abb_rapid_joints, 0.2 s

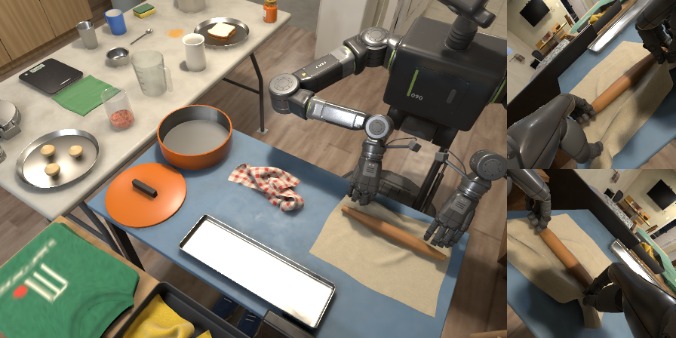R joints 85 33 -83 125 43 -86 75, 450 -41 807, 0 0 -100, 96 26 0, 0, tips 16 39 126, 23 49 125, 8 48 126, -13 47 122, -28 49 109. L joints 86 56 -85 134 45 -79 74, 439 161 806, 0 -1 -100, -99 14 0, 49, tips 12 -14 124, 23 -80 127, 3 -78 126, -12 -78 122, -28 -79 110. Torso joints 178. Base. Camera 1164 29 1691, -55 -35 -76, -54 84 0
T_ROB_R: MoveAbsJ [84.5,33.1,-83.2,124.9,43.0,-85.8,74.5], vmax, fine, tool0;
T_ROB_R: g_MoveTo 0.0;
T_ROB_R: Set_thumb [16.2,39.0,126.2];
T_ROB_R: Set_index [22.5,49.2,125.3];
T_ROB_R: Set_middle [7.8,48.4,126.1];
T_ROB_R: Set_ring [-13.0,47.4,121.7];
T_ROB_R: Set_little [-27.9,48.7,108.7];
T_ROB_L: MoveAbsJ [85.8,55.6,-85.1,134.0,44.6,-78.5,73.7], vmax, fine, tool0;
T_ROB_L: g_MoveTo 49.4;
T_ROB_L: Set_thumb [12.5,-14.4,123.7];
T_ROB_L: Set_index [23.3,-80.2,127.3];
T_ROB_L: Set_middle [2.7,-77.5,126.4];
T_ROB_L: Set_ring [-12.5,-77.6,121.7];
T_ROB_L: Set_little [-27.5,-78.7,109.9];
Set_torso [178.3];
Set_base [0.0,0.0,0.0];

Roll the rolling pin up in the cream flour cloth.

T_ROB_R: Set_thumb [19.4,77.3,108.3];
T_ROB_R: Set_index [18.3,30.1,116.3];
T_ROB_R: Set_middle [5.1,37.7,119.8];
T_ROB_L: MoveAbsJ [85.4,53.5,-85.1,134.8,42.9,-83.6,79.2], vmax, fine, tool0;
T_ROB_L: g_MoveTo 50.3;
T_ROB_L: Set_thumb [13.3,-14.0,123.9];
T_ROB_L: Set_index [22.5,-79.6,126.4];
T_ROB_L: Set_middle [3.4,-79.1,126.2];
T_ROB_L: Set_ring [-12.1,-78.6,121.7];
T_ROB_L: Set_little [-27.2,-80.6,109.5];
